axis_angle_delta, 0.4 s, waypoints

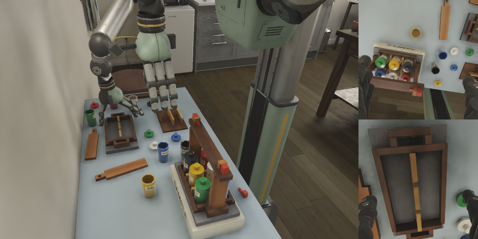R 557 -72 75, -12 0 -99, -99 1 12, 126, tips 0 -72 147, 23 94 136, 0 72 147, -23 99 132. L 455 265 364, 0 0 -100, 9 -100 0, 126, tips 0 76 145, 23 -74 147, 0 -74 147, -23 -74 147. Base. Camera 552 812 657, -23 -79 -57, -96 28 0

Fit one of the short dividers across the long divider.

right position: -1.1 -0.1 1.7; rotation: 0.01 -0.09 1.00 4.2; gripper: 12.0; thumb: 0.0 0.3 -0.2; index: 0.0 0.9 -0.7; middle: 0.0 -0.6 -0.1; ring: 0.0 0.2 -0.2
left position: 0.0 0.0 0.0
base: 0.0 0.0 0.0
